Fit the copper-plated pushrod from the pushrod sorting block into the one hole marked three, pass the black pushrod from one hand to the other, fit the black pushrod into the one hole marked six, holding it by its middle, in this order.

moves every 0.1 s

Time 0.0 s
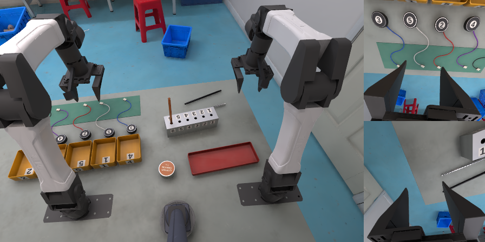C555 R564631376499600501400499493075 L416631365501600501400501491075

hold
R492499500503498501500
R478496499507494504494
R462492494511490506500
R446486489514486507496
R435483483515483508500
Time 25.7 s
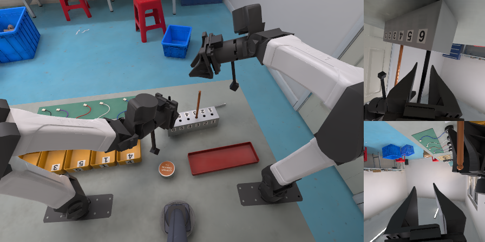C555 R507603372409538518484508402038 L494638356552537577416507553030

L497502498500500501506
L488505489497498504500
L476507476495497506511
L465504463494496508500
L457503453493496508509
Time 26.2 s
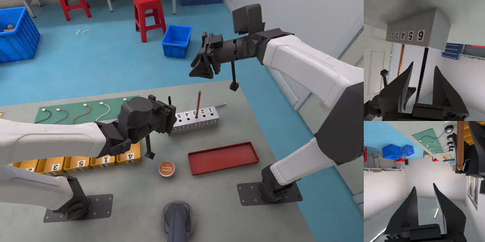C555 R507603372409538518484508402038 L489636350551538577415506553056

L457499451494496507500
L461497455496497506504
L472493463498498503500
L481491472500499501500
L488494482500499500500
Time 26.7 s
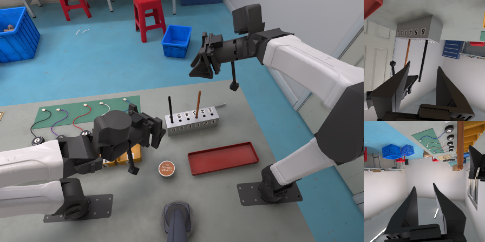C555 R507603372409538518484508402038 L481630336552538577416506554060

hold
L494504496
hold
hold
hold
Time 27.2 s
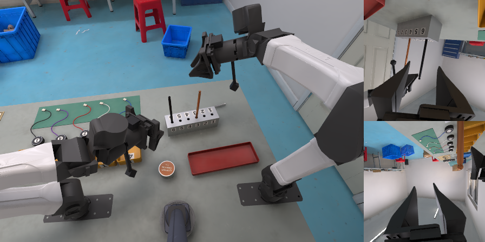C555 R507603372409538518484509402038 L479629334551537577416506553060

hold
hold
hold
hold
hold
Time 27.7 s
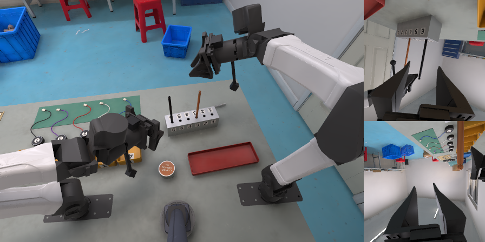C555 R507603372409538518484509402038 L479629334551537577416506553060

done
